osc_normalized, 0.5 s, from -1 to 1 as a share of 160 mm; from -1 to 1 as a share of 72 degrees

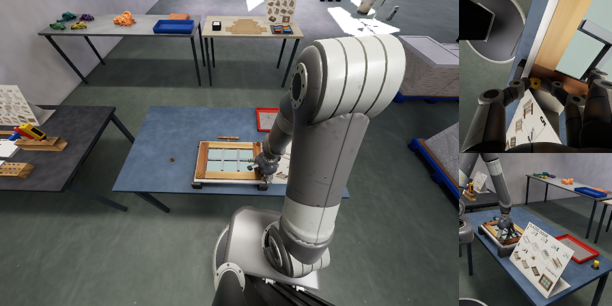R 389 65 921, 0 0 -100, 88 48 0, 18, tips 0 -21 176, 30 104 172, 0 20 178, -30 108 170. Base. Head 11 57. Camera 8 170 1680, 53 11 -84, 19 -98 0

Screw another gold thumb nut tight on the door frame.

[0.000, 0.000, 0.002, 0.001, 0.002, 0.079, 0.64, 0.000, -0.110, 0.029, 0.000, 0.029, -0.020, 0.000, 0.159, 0.049, 0.000, -0.002, 0.000, 0.000, 0.000, 0.000, 0.000, 0.000]
